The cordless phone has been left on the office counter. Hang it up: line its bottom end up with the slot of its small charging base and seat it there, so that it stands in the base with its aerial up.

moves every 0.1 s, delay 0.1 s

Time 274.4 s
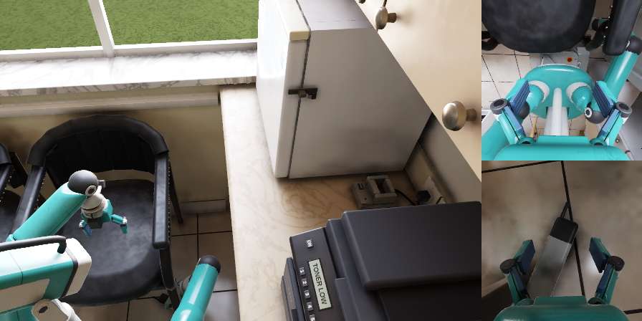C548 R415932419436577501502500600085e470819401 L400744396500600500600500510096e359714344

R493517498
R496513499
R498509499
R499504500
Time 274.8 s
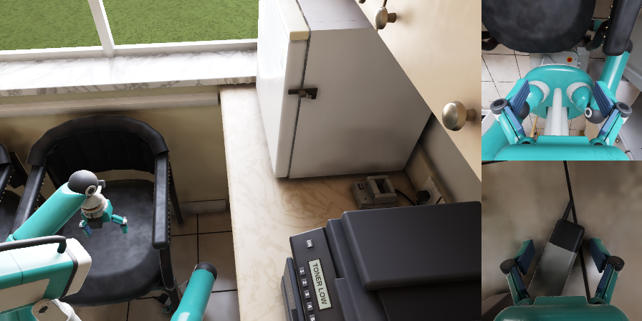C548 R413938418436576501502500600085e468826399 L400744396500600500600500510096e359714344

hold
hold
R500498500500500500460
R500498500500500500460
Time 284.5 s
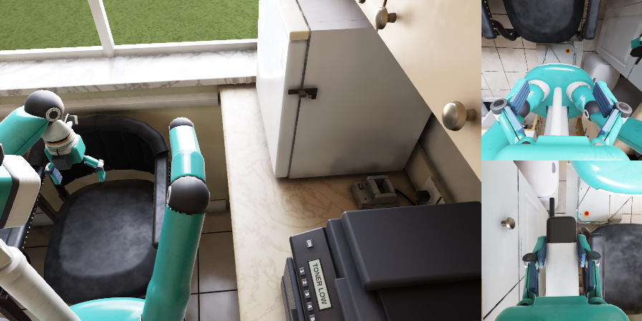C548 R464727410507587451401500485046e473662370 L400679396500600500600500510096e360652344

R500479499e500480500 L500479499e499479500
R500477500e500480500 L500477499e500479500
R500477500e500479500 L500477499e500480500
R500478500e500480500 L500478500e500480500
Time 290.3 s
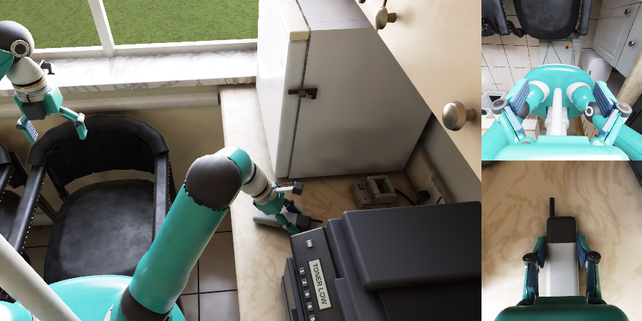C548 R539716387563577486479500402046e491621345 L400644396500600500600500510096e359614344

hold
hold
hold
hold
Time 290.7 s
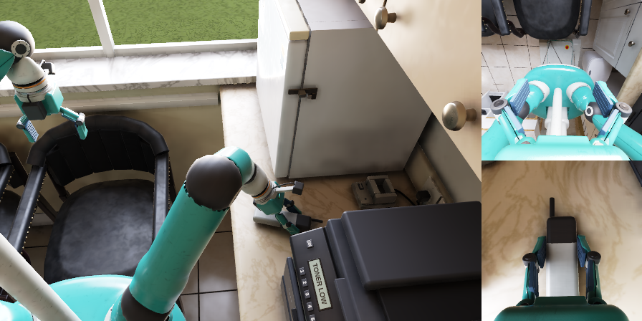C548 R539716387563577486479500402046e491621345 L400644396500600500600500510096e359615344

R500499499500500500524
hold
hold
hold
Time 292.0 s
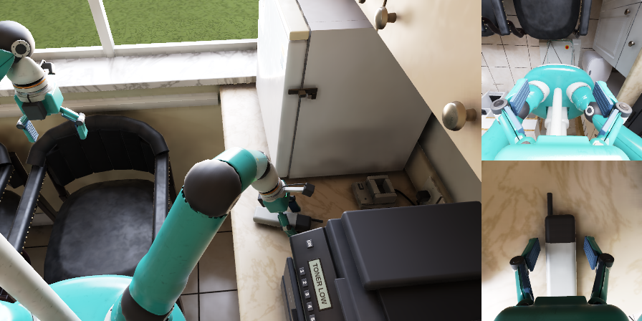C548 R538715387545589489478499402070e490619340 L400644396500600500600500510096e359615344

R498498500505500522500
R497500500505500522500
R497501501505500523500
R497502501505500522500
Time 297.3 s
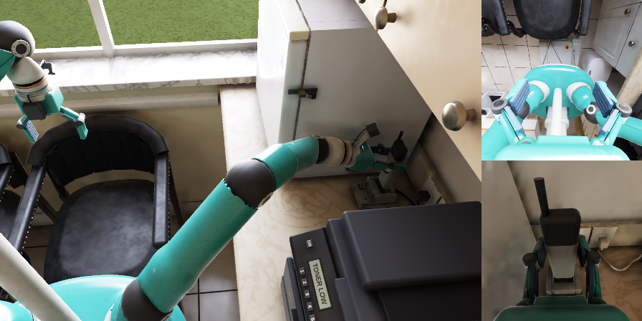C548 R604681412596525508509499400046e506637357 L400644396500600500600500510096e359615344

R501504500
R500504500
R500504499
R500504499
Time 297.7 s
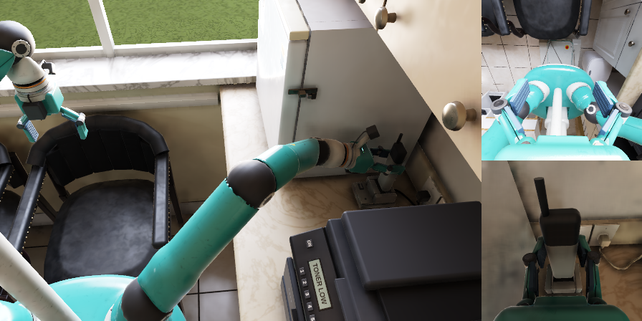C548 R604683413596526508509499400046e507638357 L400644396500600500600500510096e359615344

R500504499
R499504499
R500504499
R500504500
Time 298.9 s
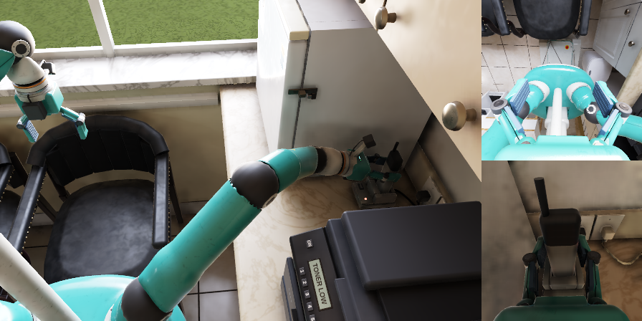C548 R604691413596526508509499400046e508640359 L400644396500600500600500510096e359615344

R500500499
hold
hold
R500500500500500500524
hold
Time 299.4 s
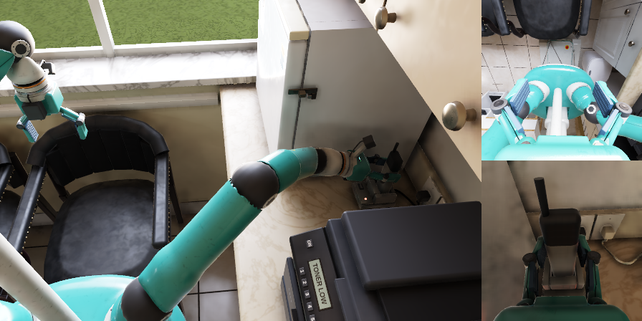C548 R604691413596525508509500400046e509640359 L400644396500600500600500510096e359615344

hold
hold
R500498499
hold
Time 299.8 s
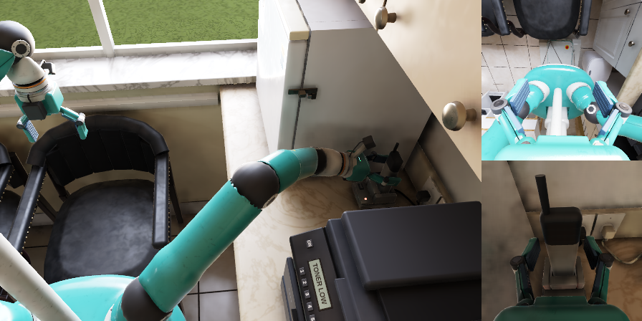C548 R604691413596525508509500400070e509641359 L400644396500600500600500510096e359615344

R496498499
R488496498
R478493498
R469490497
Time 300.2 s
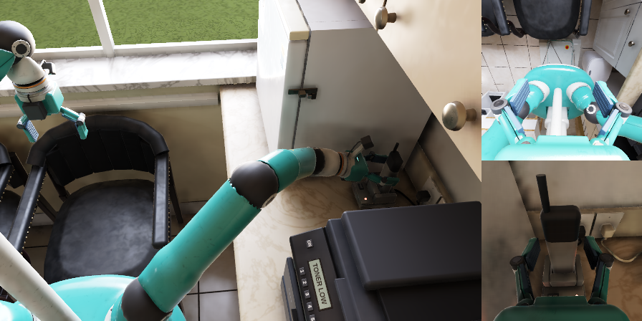C548 R601690412596525508509500400070e506637358 L400644396500600500600500510096e359615344

R464487496
R462483496
R464482496
R471484497
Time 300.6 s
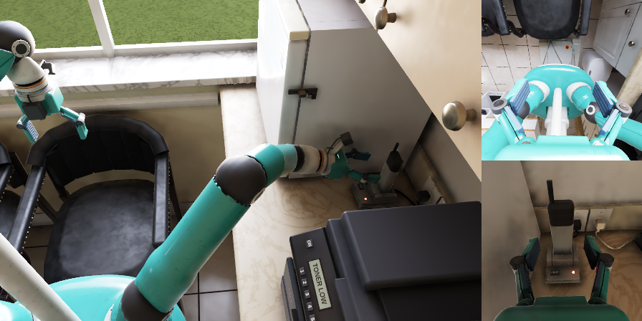C548 R585684411596525509509500400070e499629353 L400644396500600500600500510096e359615344

R481489498
R492495499
hold
hold
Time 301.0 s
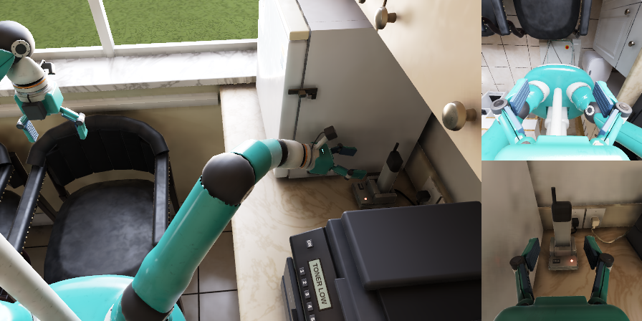C548 R578681410596525509509500400070e496626351 L400644396500600500600500510096e359615344

hold
hold
hold
hold
hold
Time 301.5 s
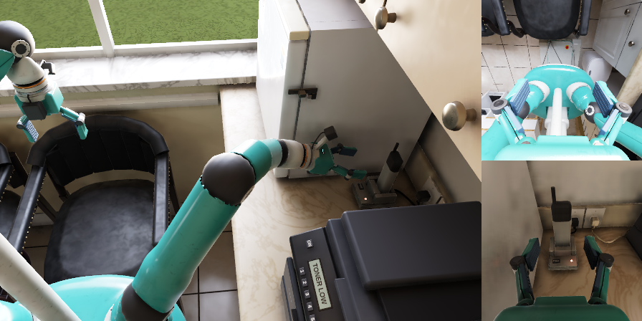C548 R578681410596525508509500400070e496626351 L400644396500600500600500510096e359615344

hold
hold
hold
hold
hold
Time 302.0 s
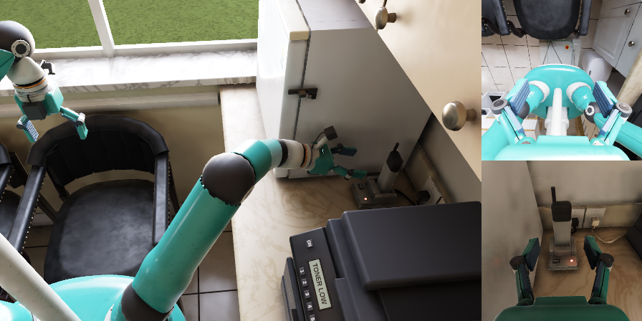C548 R578681410596525508509500400070e496626351 L400644396500600500600500510096e359615344

hold
hold
hold
hold
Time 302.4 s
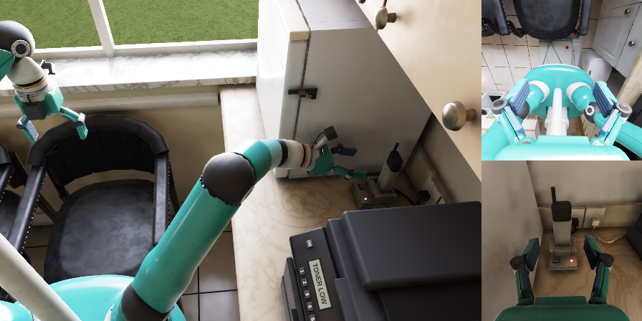C548 R578681410596525508509500400070e496626351 L400644396500600500600500510096e359615344

done
